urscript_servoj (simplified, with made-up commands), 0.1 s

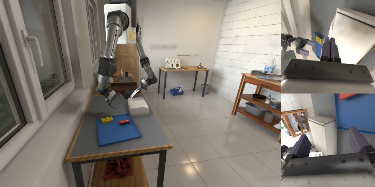R joints 7 45 -122 96 -63 -83 27, 39 -262 147, 74 13 -66, -58 -36 -73, 94. L joints 16 18 -73 85 74 -84 -15, 150 -2 186, -75 -26 -60, 57 20 -80, 0. Torso joints 698. Base. Camera 404 -1204 605, -18 92 -35, 98 20 2
right: servoj([0.1286, 0.7913, -2.1364, 1.6813, -1.1008, -1.4449, 0.4755])
right: rq_move(0)
left: servoj([0.2764, 0.3078, -1.2732, 1.4900, 1.2967, -1.4608, -0.2604])
left: rq_move(254)
set_torso([0.698])
set_base([0.000, 0.000, 0.0000])

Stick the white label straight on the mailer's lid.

left: servoj([0.3038, 0.1824, -1.2667, 1.3799, 1.2766, -1.4417, -0.2262])
